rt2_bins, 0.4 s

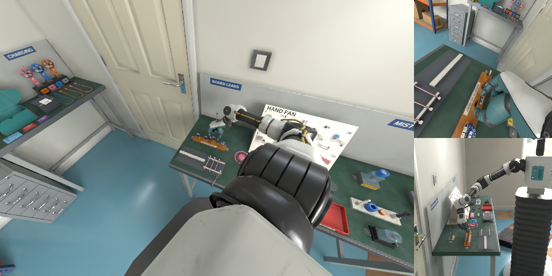R 359 -478 868, -11 25 -96, 94 33 -2, 17, tips 15 24 124, 15 69 125, 6 44 69, -10 41 62, -22 39 56. Base. Head -48 52. Camera 41 -62 1540, 41 -45 -79, -74 -67 0

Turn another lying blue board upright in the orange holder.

0 129 128 127 158 134 125 250 128 128 128 128 128 128 128 128 128 128 128 128 128 128 128 128 128 128 128 128
